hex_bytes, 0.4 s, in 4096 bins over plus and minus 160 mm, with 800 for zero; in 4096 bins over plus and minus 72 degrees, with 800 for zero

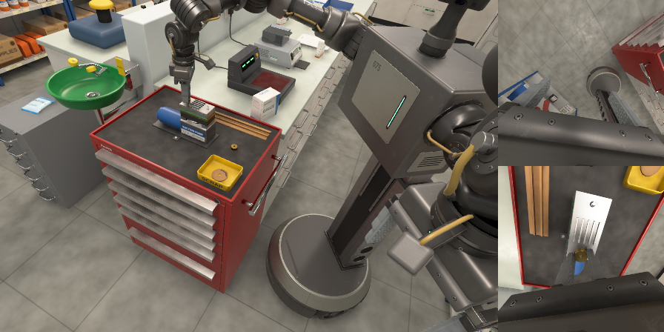R -161 529 821, 0 100 0, -2 0 -100, 23. L 220 321 135, 0 100 0, -21 0 98, 110. Camera 1576, 7 72 69, 100 -10 0

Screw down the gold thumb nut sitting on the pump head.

7FE8027FF8007FE806A69801800800800800800000
